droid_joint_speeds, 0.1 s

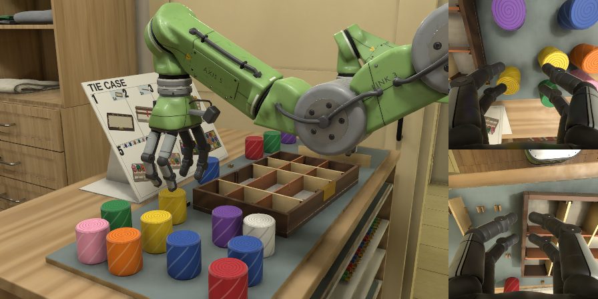R joints 15 -37 74 73 125 144 21, 400 -278 95, 0 2 -100, 5 100 2, 15, tips 19 -16 146, 18 16 147, -18 15 147, -18 -15 146. L joints -3 23 21 73 108 162 15, 578 171 125, 0 0 -100, 11 99 -1, 52, tips 18 34 147, 18 -34 147, -18 -34 147, -18 34 147. Torso joints 813. Base. Camera 129 771 386, 49 -83 -27, -86 -51 0

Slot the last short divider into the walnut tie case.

[0.65, 0.19, 0.11, -0.42, 0.17, -0.27, -0.57, 0.88, 0.000, 0.000, 0.000, 0.000, 0.000, 0.000, 0.000, 0.000, 0.000, 0.000, 0.000, 0.000, 0.00, 0.03, -0.10, 0.05, 0.08, -0.08, 0.08, 0.59, 0.000, 0.000, 0.000, 0.000, 0.000, 0.000, 0.000, 0.000, 0.000, 0.000, 0.000, 0.000, 0.016, 0.000, 0.000, 0.00]
